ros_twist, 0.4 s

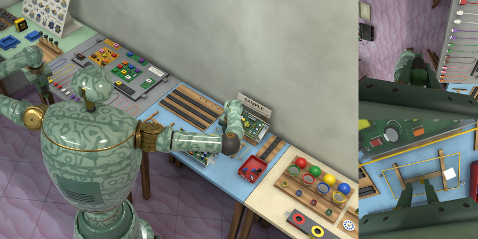R 405 -549 54, 0 0 -100, -52 -86 0, 29. L 338 357 257, 0 -1 -100, 78 -62 1, 29. Base. Camera -897 -521 1602, 66 11 -75, 20 -98 2

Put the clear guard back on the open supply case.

right_twist: {linear: {x: -0.016, y: -0.020, z: -0.031}, angular: {x: 0.00, y: 0.00, z: 0.00}}
right_gripper: {position: 0.029}
left_twist: {linear: {x: 0.000, y: 0.000, z: 0.000}, angular: {x: 0.00, y: 0.00, z: 0.00}}
left_gripper: {position: 0.019}
cmd_vel: {linear: {x: 0.000, y: 0.000}, angular: {z: 0.000}}
